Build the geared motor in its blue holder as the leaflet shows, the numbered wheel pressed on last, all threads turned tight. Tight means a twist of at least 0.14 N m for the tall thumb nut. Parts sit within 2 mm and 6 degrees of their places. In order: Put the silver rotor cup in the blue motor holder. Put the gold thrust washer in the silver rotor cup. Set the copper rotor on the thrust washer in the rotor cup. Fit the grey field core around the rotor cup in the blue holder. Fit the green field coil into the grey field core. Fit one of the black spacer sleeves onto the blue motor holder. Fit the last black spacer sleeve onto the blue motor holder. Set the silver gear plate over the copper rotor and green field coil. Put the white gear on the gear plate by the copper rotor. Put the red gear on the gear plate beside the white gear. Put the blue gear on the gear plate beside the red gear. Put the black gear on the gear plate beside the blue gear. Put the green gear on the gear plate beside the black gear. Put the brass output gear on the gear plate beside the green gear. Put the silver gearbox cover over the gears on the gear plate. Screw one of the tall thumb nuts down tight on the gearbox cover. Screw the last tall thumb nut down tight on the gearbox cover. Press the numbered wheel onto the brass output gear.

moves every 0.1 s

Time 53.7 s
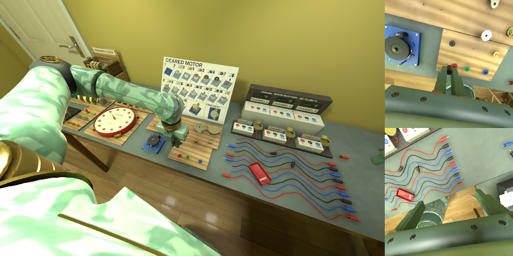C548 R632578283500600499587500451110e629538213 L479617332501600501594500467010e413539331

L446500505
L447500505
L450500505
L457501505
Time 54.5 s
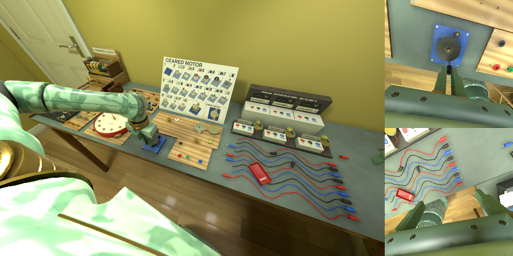C548 R632578283500600499587500451110e629538213 L452619335500600501594500466010e387541311

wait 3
L500500500
L500502499
L500504499
L500505500
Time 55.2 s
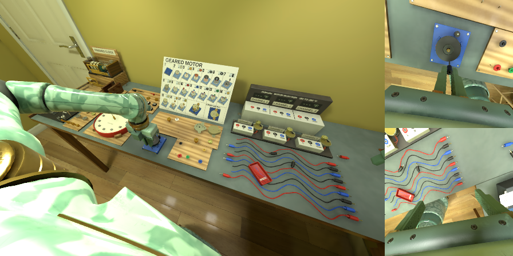C548 R632578283500600499587500451110e629538213 L452620335500600501594500467010e387541311

L499505500
L499505500
L500505499
L500505500
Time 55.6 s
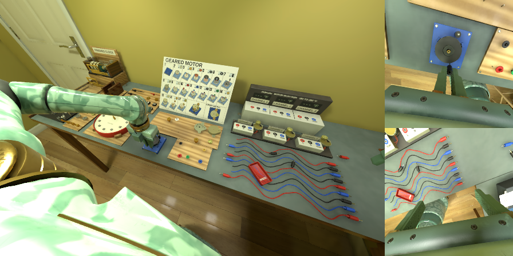C548 R632578283500600499587500451110e629538213 L452622335500600501594500467010e388542312

L500506500
L500505500
L500505499
L500505500
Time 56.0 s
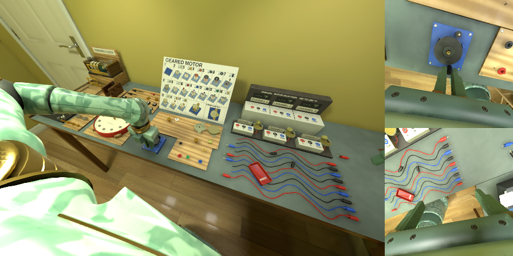C548 R632578283500600499587500451110e629538213 L452625335500600501594500466010e388542312

L500505500
L499505500
L499505499
L500506499
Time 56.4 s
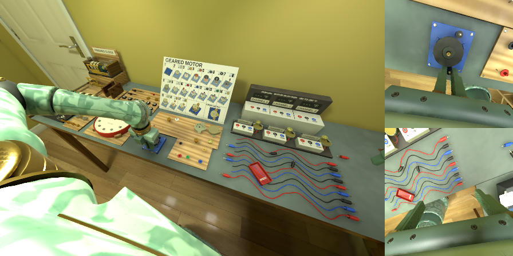C548 R632578283500600499587500451110e629538213 L452627335500600501594500466010e389543313

L500506500
L500504500
hold
hold
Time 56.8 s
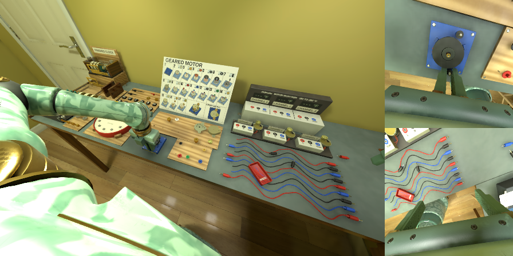C548 R632578283500600499587500451110e629538213 L452629335500600501594501466010e389543314

L500501499500500500510
L500501499500500500506
hold
hold
